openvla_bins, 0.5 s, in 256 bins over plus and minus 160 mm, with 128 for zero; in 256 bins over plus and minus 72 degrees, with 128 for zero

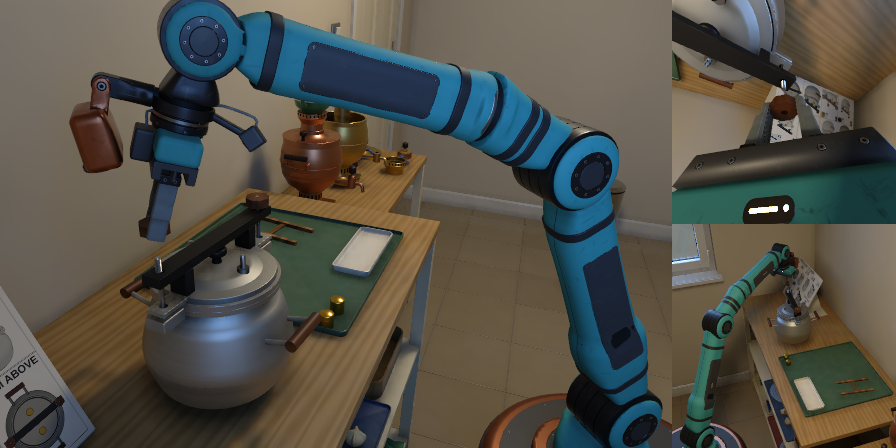R -215 -1 661, -31 90 31, 33 41 -85, 32. Camera 601, 4 -91 -42

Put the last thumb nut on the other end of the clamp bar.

128 128 128 128 128 128 3
